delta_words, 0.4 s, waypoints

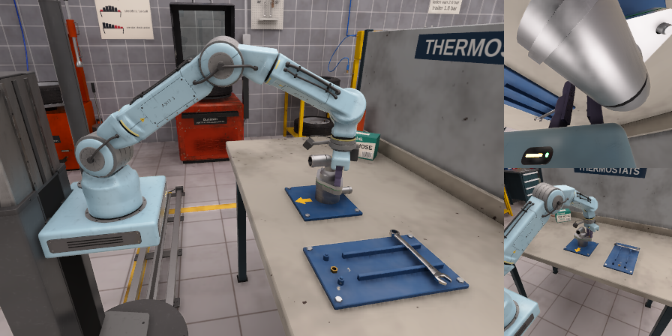R 238 343 739, 0 100 0, 28 0 96, 20. Base. Camera 440, 0 39 92, 100 0 0

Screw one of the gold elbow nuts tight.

R left 8 near 1 ccw 51
